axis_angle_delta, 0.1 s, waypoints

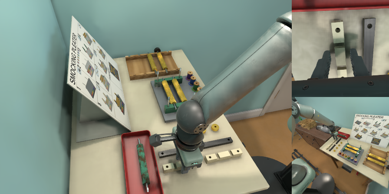R 593 6 25, 0 0 -100, -1 -100 0, 35. Camera 761 275 612, -15 -69 -71, -98 22 -1

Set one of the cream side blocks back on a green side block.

position: 0.0 -0.1 -0.2; rotation: 0.04 -0.15 -0.99 0.7; gripper: 2.9
